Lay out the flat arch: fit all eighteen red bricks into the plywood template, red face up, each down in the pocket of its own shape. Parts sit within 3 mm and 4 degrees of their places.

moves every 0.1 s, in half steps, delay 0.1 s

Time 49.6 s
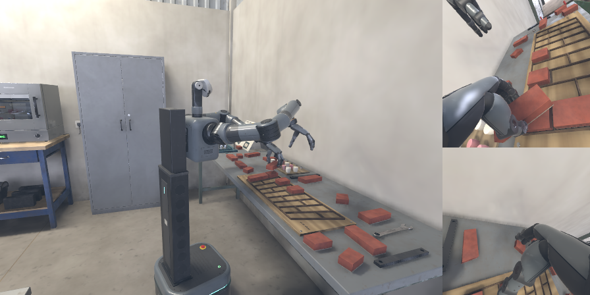C513 R614573571500600500593500463096t517487622i529606623m506607625r482607621e552541502 L585613608500600500420500560045t517484623i526422624m506422624r487458557e500543682

hold
hold
hold
hold
B500500496
B500500484
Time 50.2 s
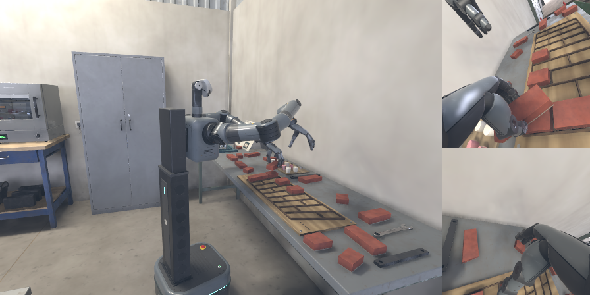C513 R614573572500600500593500463096t517487622i529606623m506607625r482607621e552541502 L585612608500600500420501559045t517484623i526422624m506422624r487458557e500543681

B500500465
R498500494 L500496494500502500500 B500500448
B500500438
L499496492 B500500433
R497498499 B500500433
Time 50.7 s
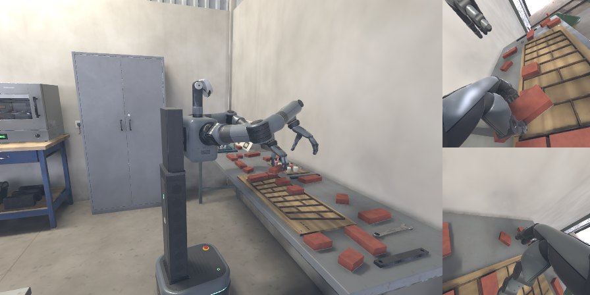C513 R610573545500600500586500448096t517487622i529606623m506607625r482607621e539541488 L588612585500600499431501572045t517484623i526422624m506422624r487458557e513543674

B499500440
B499500451
B500500466
R499498504 L499498504 B500500483
R503500508 L501498508
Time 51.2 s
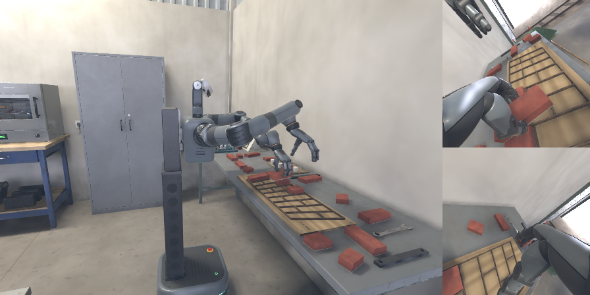C513 R599573515500600500574500433096t517487622i529606623m506607625r482607621e517541472 L585612559500600500445500584045t517484623i526422624m506422624r487458557e530543658

hold
L499496503
hold
hold
hold
